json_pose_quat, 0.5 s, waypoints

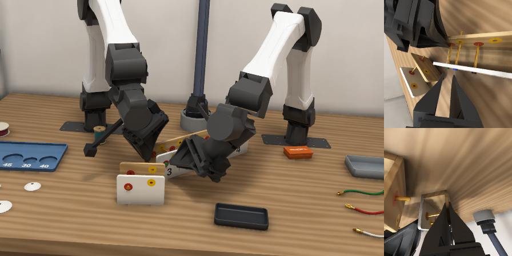R 296 -120 40, -36 42 -83, -77 -64 1, 6. L 338 -44 58, -5 -66 -75, -53 65 -54, 20. Camera 1157 -17 509, -91 0 -41, -2 100 6
{"right": {"position": [0.296, -0.120, 0.040], "rotation": [0.118, -0.865, 0.410, 0.263], "gripper": 0.006}, "left": {"position": [0.338, -0.044, 0.058], "rotation": [0.119, 0.250, -0.901, 0.334], "gripper": 0.020}}

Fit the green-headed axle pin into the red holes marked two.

{"right": {"position": [0.296, -0.120, 0.041], "rotation": [0.120, -0.863, 0.411, 0.267], "gripper": 0.000}, "left": {"position": [0.337, -0.059, 0.045], "rotation": [0.108, 0.243, -0.897, 0.354]}}
